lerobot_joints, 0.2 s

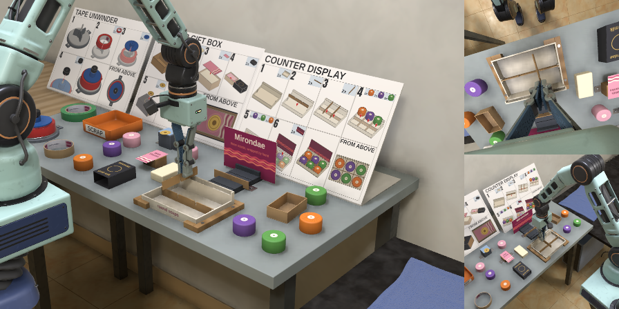R joints -6 33 -3 112 3 35 -1, 486 30 81, 1 0 -100, -5 100 0, 1. Torso joints 372. Base. Camera -462 -1049 739, 66 64 -40, 70 -71 0
{"j1.pos": -6.2, "j2.pos": 33.4, "j3.pos": -3.0, "j4.pos": 111.6, "j5.pos": 2.7, "j6.pos": 34.8, "j7.pos": -1.2, "grip.pos": 1, "t1.pos": 371.6, "forward.pos": 0.0, "left.pos": 0.0, "turn_left.pos": 0.0}

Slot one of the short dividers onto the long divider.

{"j1.pos": -6.3, "j2.pos": 33.4, "j3.pos": -2.9, "j4.pos": 113.6, "j5.pos": 2.8, "j6.pos": 32.7, "j7.pos": -1.2, "grip.pos": 0, "t1.pos": 371.6, "forward.pos": -0.2, "left.pos": 0.0, "turn_left.pos": 0.0}
